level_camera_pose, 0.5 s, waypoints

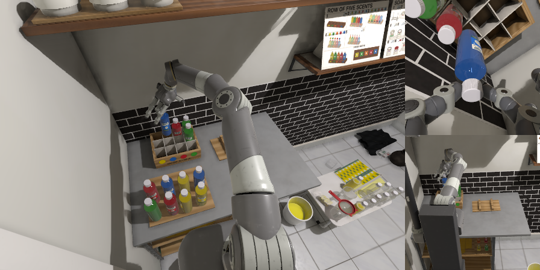R -226 715 801, -36 93 10, -47 -9 -88, 24, tips 0 -25 175, 30 95 177, 0 22 177, -30 95 177. Base. Camera 1027, 0 76 65, 100 0 0
R443679450464593510453491412024t500500500i500500500m500500500r500500500 B500500500

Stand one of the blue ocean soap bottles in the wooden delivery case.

R443690450464593510453491412010t500524490m500465483
